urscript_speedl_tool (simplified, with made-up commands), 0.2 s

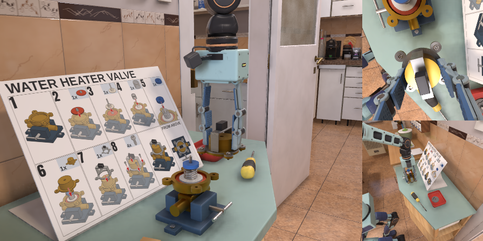R 82 191 644, 0 100 0, -83 0 56, 55. Base. Camera 1157, -1 23 97, 100 3 0

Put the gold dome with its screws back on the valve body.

speedl(in_tool([0.116, 0.000, -0.176, 0.00, 0.00, 0.00]), a=5)
rq_move(171)
set_base([0.000, 0.000, 0.00])
